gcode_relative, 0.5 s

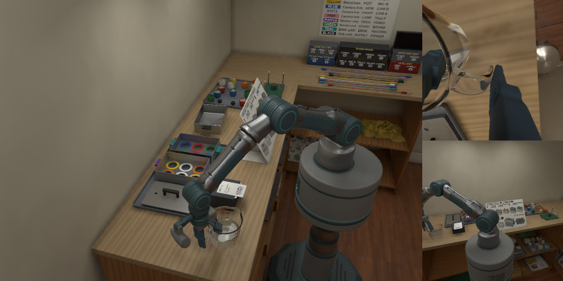R 455 532 73, -2 -4 -100, 49 87 -5, 66. Base. Camera 134 1301 1116, 27 -77 -58, -95 -31 -3

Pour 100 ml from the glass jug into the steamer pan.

G91 G1 X0.2 Y0.7 Z0.2 A-0.1 B0.1 C0.1 S42.6
